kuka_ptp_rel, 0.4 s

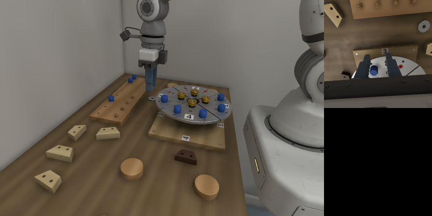R joints 10 20 121 0 39 -9, 487 -72 139, 0 0 -100, -1 -100 0, 32. Torso joints 554. Base. Camera 334 476 388, 17 -84 -51, -97 -23 6

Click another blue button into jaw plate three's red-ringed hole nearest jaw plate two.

PTP_REL {A1 1.42, A2 11.68, A3 -15.87, A4 -0.03, A5 4.18, A6 -1.38}
